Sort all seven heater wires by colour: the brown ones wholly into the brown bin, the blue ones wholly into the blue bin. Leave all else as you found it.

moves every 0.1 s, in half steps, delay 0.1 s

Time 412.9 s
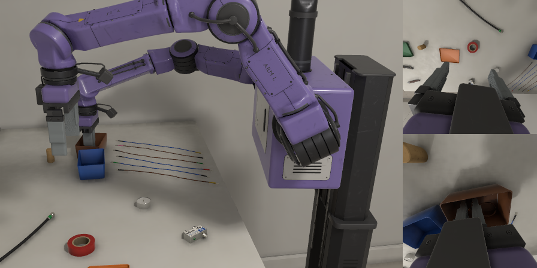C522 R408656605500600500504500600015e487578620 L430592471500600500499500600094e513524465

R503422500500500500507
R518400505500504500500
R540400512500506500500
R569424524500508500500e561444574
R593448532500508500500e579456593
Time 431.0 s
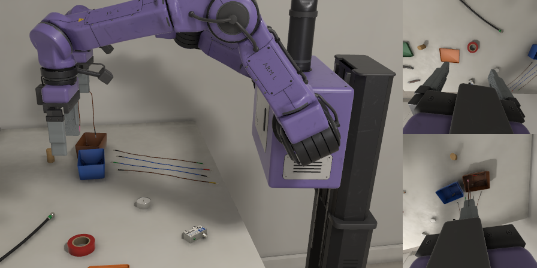C522 R409603600500600500501500600001e491557617 L430592471500600500499500600094e513523465

R498614540e501548537
R500624551
R502626560
R504628558
R505630539
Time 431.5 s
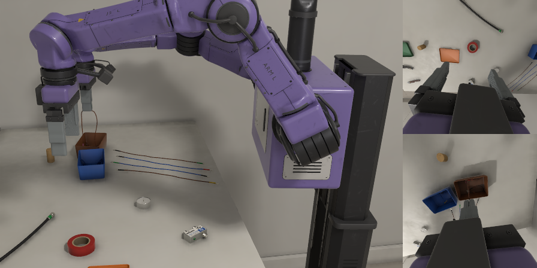C522 R408626609500600500501500600001e491567624 L430592471500600500499500600094e513524465

R502632514e491558508
R500622482
R498604462
R498576456
R499550463
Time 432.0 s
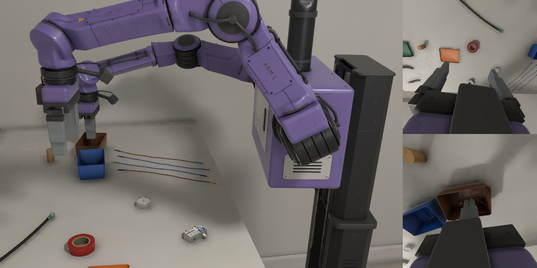C522 R408651609500600500501500600001e488577622 L430592471500600500499500600094e513524465

R500526479
hold
R500504497
hold
hold
